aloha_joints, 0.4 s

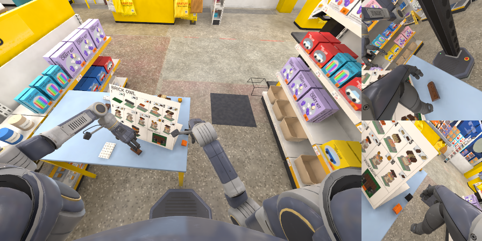R joints -11 3 -19 110 -15 -79 26, 427 -58 911, 0 1 -100, 100 4 0, 75, tips 15 2 124, 24 92 125, 6 92 125, -10 40 66, -21 39 60. L joints 63 65 -105 71 106 -80 -113, 392 277 852, 0 -1 -100, 47 88 0, 78, tips 15 0 124, 23 -94 125, 6 -93 126, -10 -40 66, -22 -39 59. Torso joints 664. Base. Head 0 56. Camera 104 3 1513, 56 0 -83, 0 -100 0
[1.093, 1.132, -1.830, 1.235, 1.856, -1.405, -1.969, 0.82, 0.015, 0.000, 0.124, 0.023, -0.094, 0.125, 0.006, -0.093, 0.126, -0.010, -0.040, 0.066, -0.022, -0.039, 0.059, -0.186, 0.058, -0.335, 1.913, -0.268, -1.380, 0.462, 0.78, 0.015, 0.002, 0.124, 0.024, 0.092, 0.125, 0.006, 0.092, 0.125, -0.010, 0.040, 0.066, -0.021, 0.039, 0.060, 0.664, 0.000, 0.000, 0.000, 0.001, 0.977]

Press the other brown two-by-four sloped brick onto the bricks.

[1.093, 1.133, -1.831, 1.237, 1.856, -1.404, -1.967, 0.82, 0.015, 0.000, 0.124, 0.023, -0.094, 0.125, 0.006, -0.093, 0.126, -0.010, -0.040, 0.066, -0.021, -0.039, 0.058, -0.185, 0.056, -0.334, 1.914, -0.268, -1.380, 0.461, 0.78, 0.015, 0.002, 0.124, 0.024, 0.092, 0.125, 0.006, 0.092, 0.125, -0.010, 0.041, 0.066, -0.021, 0.039, 0.060, 0.664, -0.004, 0.047, -0.077, 0.001, 0.976]
